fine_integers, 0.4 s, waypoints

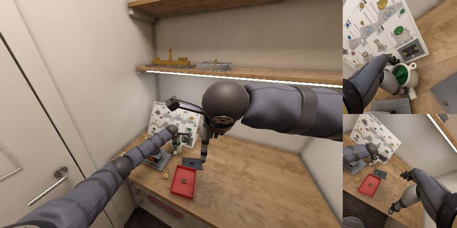R 440 35 382, 0 0 -100, 100 0 0, 96, tips 15 -12 123, 21 106 124, 4 106 125, -13 107 122, -28 104 102. L 728 233 65, 0 0 -100, -99 -17 0, 73, tips 15 -4 125, 24 -92 126, 6 -92 125, -10 -40 59, -21 -40 54. Base. Camera 135 34 652, 81 33 -48, 38 -93 0
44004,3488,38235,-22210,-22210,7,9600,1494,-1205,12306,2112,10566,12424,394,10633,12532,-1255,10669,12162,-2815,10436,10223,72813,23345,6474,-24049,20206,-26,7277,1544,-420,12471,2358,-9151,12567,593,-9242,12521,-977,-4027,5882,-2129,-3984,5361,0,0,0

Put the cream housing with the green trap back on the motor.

43976,3482,38246,-22219,-22218,-10,9600,1492,-1200,12307,2112,10562,12425,393,10631,12533,-1256,10666,12164,-2816,10434,10224,72684,23445,10249,-24043,20203,-33,5830,1636,-2322,12384,2271,-8157,12603,600,-8226,12447,-979,-4163,5670,-2155,-4164,5052,-4,3,2
